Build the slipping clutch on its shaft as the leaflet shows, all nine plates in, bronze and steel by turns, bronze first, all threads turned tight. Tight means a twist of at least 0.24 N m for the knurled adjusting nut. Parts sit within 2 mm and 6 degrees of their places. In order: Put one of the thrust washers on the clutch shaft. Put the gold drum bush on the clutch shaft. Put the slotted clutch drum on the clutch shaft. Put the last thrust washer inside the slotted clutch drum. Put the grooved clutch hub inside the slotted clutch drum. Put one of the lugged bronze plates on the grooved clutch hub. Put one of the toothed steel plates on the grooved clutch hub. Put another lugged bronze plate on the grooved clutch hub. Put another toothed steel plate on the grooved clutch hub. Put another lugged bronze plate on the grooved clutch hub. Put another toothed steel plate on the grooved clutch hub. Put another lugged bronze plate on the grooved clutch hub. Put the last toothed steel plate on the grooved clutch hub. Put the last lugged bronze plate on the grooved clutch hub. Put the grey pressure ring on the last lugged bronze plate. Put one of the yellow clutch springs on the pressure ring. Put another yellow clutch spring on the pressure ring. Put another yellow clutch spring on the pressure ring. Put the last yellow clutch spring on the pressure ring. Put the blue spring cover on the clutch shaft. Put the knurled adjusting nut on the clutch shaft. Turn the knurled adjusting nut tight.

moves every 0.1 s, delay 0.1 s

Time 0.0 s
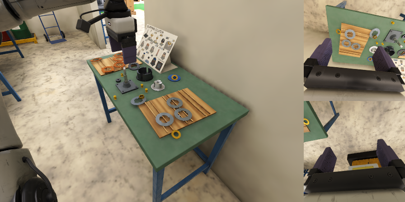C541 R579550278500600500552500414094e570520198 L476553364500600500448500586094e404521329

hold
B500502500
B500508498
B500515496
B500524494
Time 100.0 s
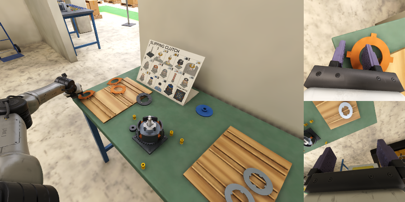C541 R583548274500600500552500415094e574519194 L383651435491581558593486533040e387590330

hold
hold
hold
L500495500500501500500
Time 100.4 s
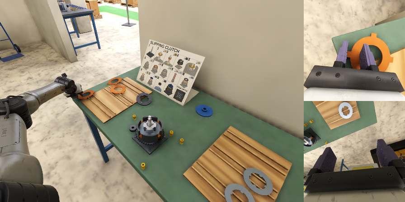C541 R583548274500600500552500415094e574519194 L383651435491581558593486533029e387590330

L501486500
L506476497500504501500e490499491
L514468492501508501500e483500484
L523466485502511501500e479501480
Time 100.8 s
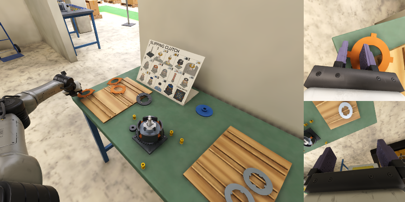C541 R583548274500600500552500415094e574519194 L385644434493581558595487529029e383590327

L532467479502512502500
L540470476502512502500
L544474474502512501500
L545478472501512501500e488500485
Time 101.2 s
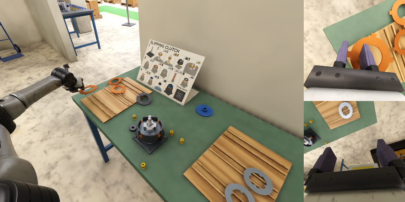C541 R581547278500600500551500414094e571517199 L395630433500580561598490514029e374587326

L545481471501512501500e491502488
L546482471501512501500e493502490
L547484471502512500500e495501493
L547485471502512500500e497500496
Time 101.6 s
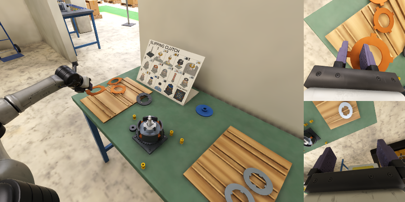C541 R581546278500600500551500414094e571517199 L416620419509578562600492495029e370587320

L548486470501513501500e499499499
L548487469501513501500e501497502
L548487470502512500500e503499504
L549489469502512500500
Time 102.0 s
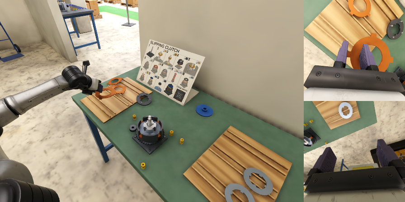C541 R581546278500600500551500414094e571517199 L435615407519576562597494478029e370587320

L549489469501513500500
L548490469501513500500
L548490469502512500500e511497514
L548491469502512500500e513498516
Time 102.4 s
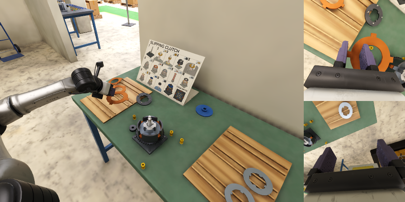C541 R583548274500600500552500415094e574519194 L454612390527575560593495463029e374587317

L549492469502512500500e516495519
L548493469502512500500e518493520
L548494469502512500500e521493522
L546495470502512500500
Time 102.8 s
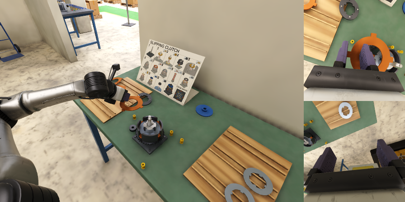C541 R583548274500600500552500415094e574519194 L476608376538573557584498446029e382584327

L542498473502512500500
L533501478502512499500
L523506484502511499500
L513514491501508500500
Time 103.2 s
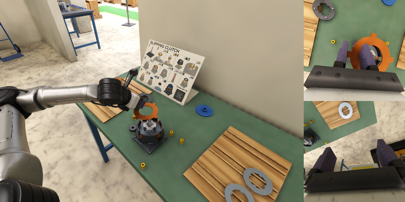C541 R583548274500600500552500415094e574519194 L492608365547571552574500433029e390581334

L505524496
L501529499
L499529500
L499521500
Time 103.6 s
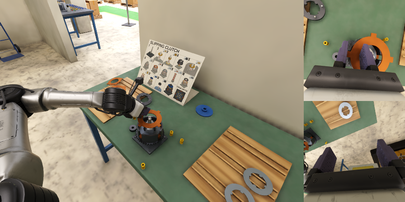C541 R583548274500600500552500415094e574519194 L495618364550571550571500429029e391581334

L500510500
hold
hold
hold
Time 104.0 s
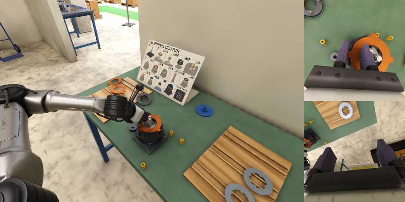C541 R583548274500600500552500415094e574519194 L495623364550571550571500429029e391581335

L500503500502500502500
L501506500504500504500
L501506500504500503500
L500505500
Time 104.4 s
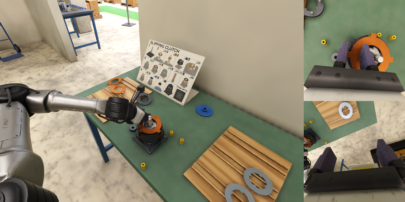C541 R583548274500600500552500415094e574519194 L495624364547571553570506429029e392580336

L500503499
L501501499500500500510
L501499500500500500508
hold
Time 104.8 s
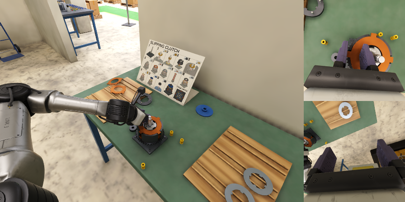C541 R583548274500600500552500415094e574519194 L495625363547570554571507429029e393580336

hold
L500500500
hold
L500500500
L499498500
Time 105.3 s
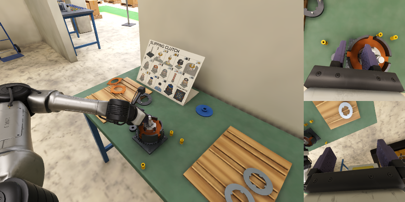C541 R583548274500600500552500415094e574519194 L495625363547570553571506429037e393580336

L499495501
L499490501
L500484501
L500477500e498503498
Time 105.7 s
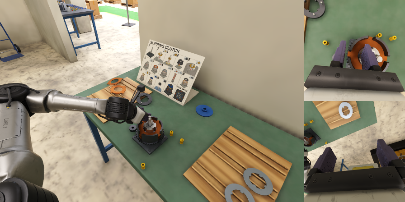C541 R583548274500600500552500415094e574519194 L495622364547570553571506429037e392580336

L500472500500500500497e499503499
L501472498499499501500
L504477496498499502500
L512482490497499502500
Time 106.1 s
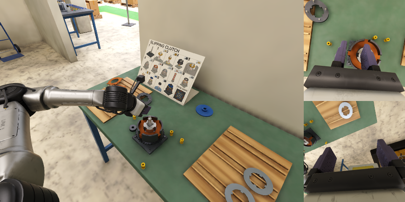C541 R583548274500600500552500415094e574519194 L495610363546572553571506430034e393580336

L520486484496499503500
L529490476495499504500
L536493471495499504500
L540496467495498503500
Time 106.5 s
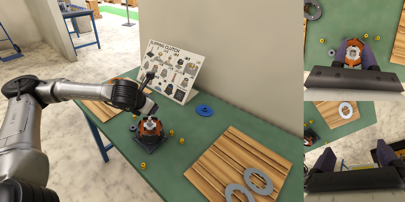C541 R583548274500600500552500415094e574519194 L505605355542576549572505430034e402577342

L541498466496498503500e557480521
L540501466496499504500e559480517
L540502466495499504500e561480512
L540504466495499503500
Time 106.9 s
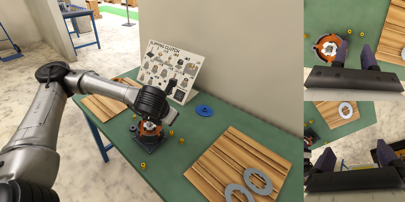C541 R583548274500600500552500415094e574519194 L521605342537581545573505432034e425569351

L541505465495499503500
L540507466495499504500
L540509466495499504500
L539511467495499503500e559495491
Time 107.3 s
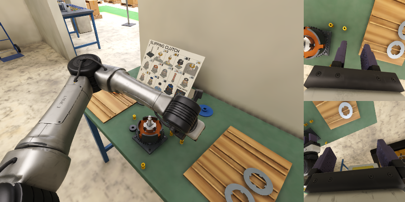C541 R583548274500600500552500415094e574519194 L538607327532586540574504433034e451564353

L539514467495499503500e555496489
L539516467495499503500
L537519468495499503500
L536522469495499503500
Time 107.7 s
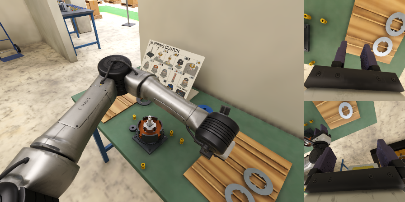C541 R583548274500600500552500415094e574519194 L555614314527590534575503434034e475563348

L534526470495499503500
L532531472495499503500
L528536475495499503500e535517481
L521538481495499503500
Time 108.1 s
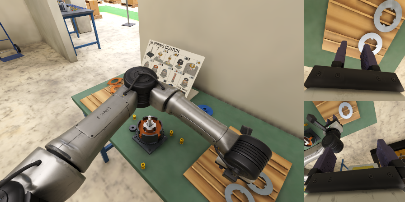C541 R583548274500600500552500415094e574519194 L569625302522594528576502435034e494569341

L514537488495499502500
L507531494495499502500
L502524497496499502500
L501512499
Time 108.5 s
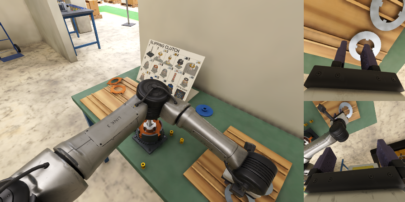C541 R583548274500600500552500415094e574519194 L574639297517596521577500437034e502577336

L500504500499500501500
hold
L500500500
L500501500501500499500
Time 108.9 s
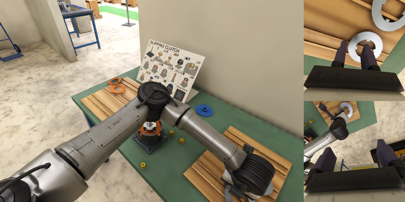C541 R583548274500600500552500415094e574519194 L574641297516597520577500437034e503579335

L500503500504500497500
L500506501507500494500
L500507501509500493500
L500508501509500493500
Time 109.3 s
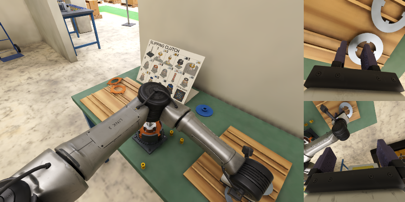C541 R583548274500600500552500415094e574519194 L574643297523593528578500437034e503580335

L500511500506500495500
L500514501
L500510501
L500504501
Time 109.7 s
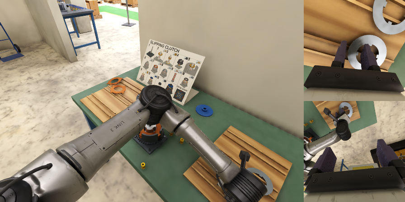C541 R583548274500600500552500415094e574519194 L574648297527590533578500437034e504583335

hold
L500500500500500500479
hold
hold
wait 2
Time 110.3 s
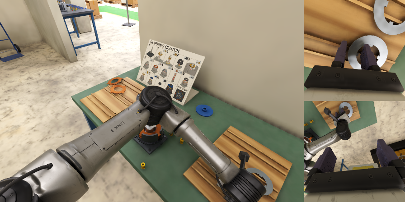C541 R583548274500600500552500415094e574519194 L574648297527590533578500437025e504583334

hold
L500499500
L500491500
L499480500
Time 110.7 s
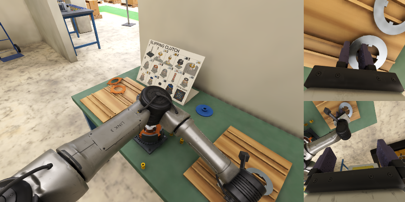C541 R583548274500600500552500415094e574519194 L574648297527591533578500437023e504582335

L498467502e495478505
L495459505499501500500
L490453510
L483452514500501500500
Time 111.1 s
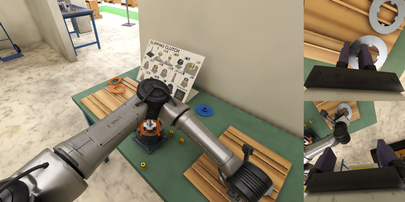C541 R583548274500600500552500415094e574519194 L573636298527591533577500436023e502575336

L477454519500501500500
L473459523500502500500e463476518
L469465528e458480518
L466470530e453484518
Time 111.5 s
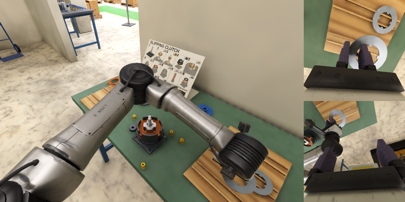C541 R583548274500600500552500415094e574519194 L564618305528591532576500435023e489565343

L463474531500501500500
L461477532
L460482534500501501500
L460485535500501501500
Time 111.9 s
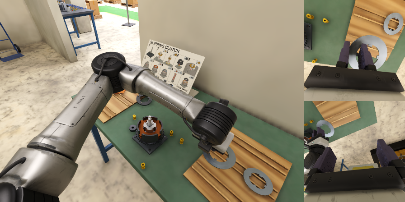C541 R583548274500600500552500415094e574519194 L547605320529590532575500433023e463561351

L460488535500501500500
L459490535
L459493535500501500500e443508499
L458496536e442510496
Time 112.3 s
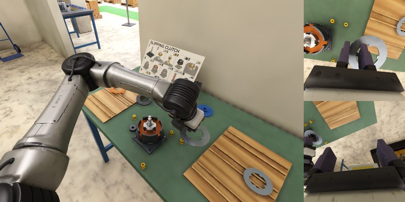C541 R583548274500600500552500415094e574519194 L532601333529591531574500432023e445563353

L458499536500501500500e445512492
L458502535500501500500
L459505535500501500500
L460508535500501500500
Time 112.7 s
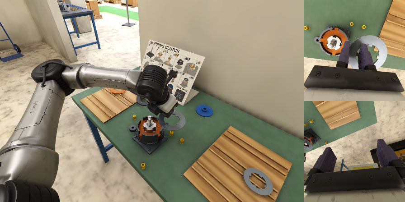C541 R583549274500600500552500415094e574519194 L514600347529591530572500431023e422569350

L464514531
L470518526500501500500
L480521517
L489522509
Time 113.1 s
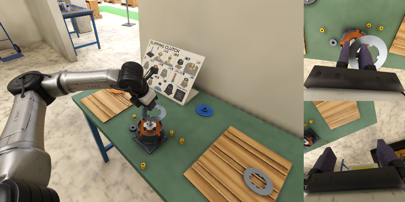C541 R583548274500600500552500415094e574519194 L499606360530591530571500430023e405575343

L497525503
L500529500500501500500
L500530499
L499526500
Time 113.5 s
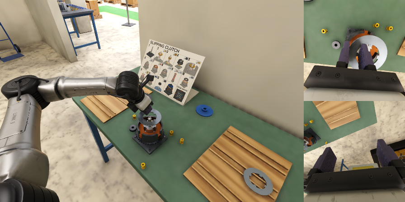C541 R583548274500600500552500415094e574519194 L497616362530591530571500429023e402577342

L500514500
L500505500
hold
hold
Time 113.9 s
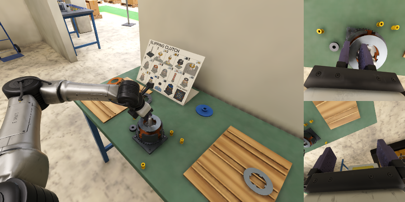C541 R583548274500600500552500415094e574519194 L497624362530591530571500429023e401578342

L501503499502499501500
L501506499503499502500
L501507499
L501506499
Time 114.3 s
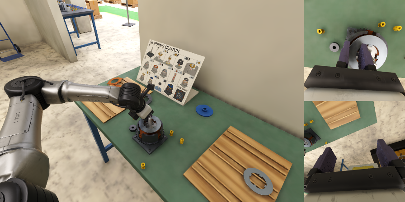C541 R583548274500600500552500415094e574519194 L497625362528590532571503430023e402578342

L501504500
hold
L500500500
L499500499
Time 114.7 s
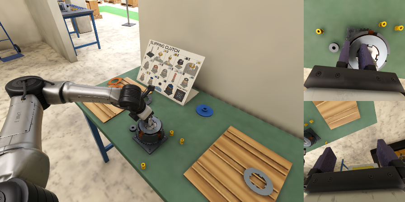C541 R583548274500600500552500415094e574519194 L497627362528590532571503430023e403578342

L499500500
L500500501
L500500502
L499501501501500500510
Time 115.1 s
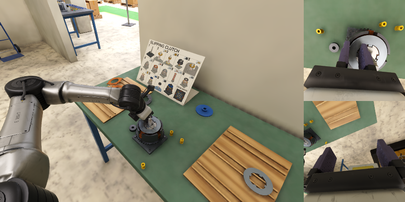C541 R583548274500600500552500415094e574519194 L497627362528590532571503430023e403578342

L499501501501500500506
hold
hold
L500501500
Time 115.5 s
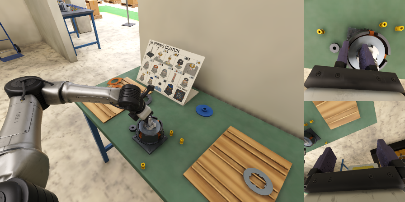C541 R583548274500600500552500415094e574519194 L496627363528590533571503430029e402578342

hold
L500500499
L499498500
L499495501
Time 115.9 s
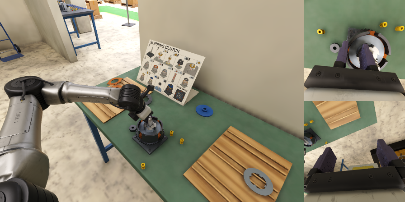C541 R583548274500600500552500415094e574519194 L496627363528590533571503430028e402578342

L499489501
L499483501
L500476500
L499472501500500500511
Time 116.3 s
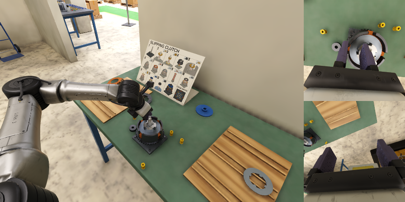C541 R583548274500600500552500415094e574519194 L496620363528590533571504430029e401577342

L498476504
L496485508
L492496518
L486504528500499499500
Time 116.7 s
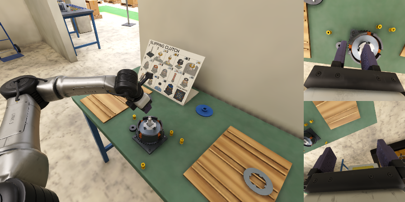C541 R583548274500600500552500415094e574519194 L494613367528590533571503430040e400577341

L481510539
L477513545
Re500499500 L476514548501500499500e491506494
L476514548
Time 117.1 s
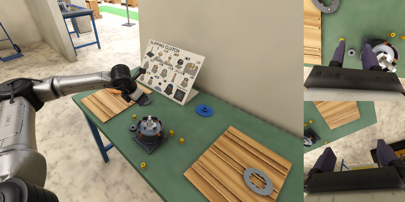C541 R583548274500600500552500415094e574519194 L487617382529590533572503430040e397578339

L476513548501500499500
L475514549501500499500
L476514549
L476515548501499499500
